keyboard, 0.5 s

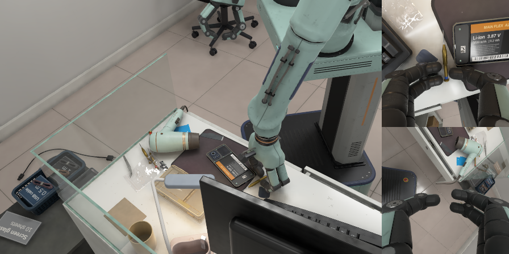R 18 661 1059, -28 91 -31, -94 -33 -11, 20, tips 0 -22 159, 15 21 160, -15 20 160. L 116 884 640, 0 100 0, -50 0 86, 11, tips 0 18 158, 15 -16 160, -15 -16 160. Camera 886, -8 71 70, 99 11 0

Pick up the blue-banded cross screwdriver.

R> x1 L> x7 thumb 0 -4 -1 index 0 4 0 middle 0 4 0
